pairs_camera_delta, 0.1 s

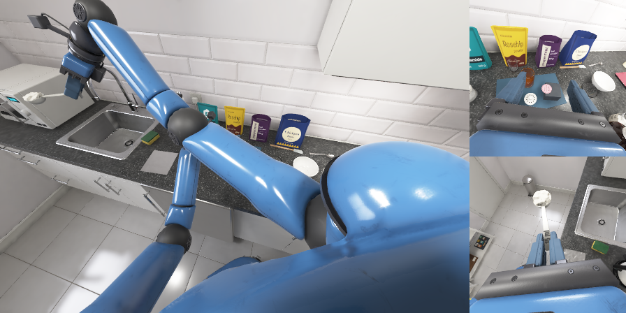R -472 -190 458, -70 57 44, -21 -75 63, 13. L -24 -103 726, 55 -22 80, 79 43 -43, 83. Base. Head -29 50. Camera 724, 0 -64 -77

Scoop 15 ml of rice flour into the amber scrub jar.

R: position x=+1 y=+0 z=+0 rotation rx=+0.0 ry=+0.0 rz=+0.0 grip=-13 | L: position x=+0 y=+0 z=+0 | base forward=+18 left=+13 turn_left=-1.2
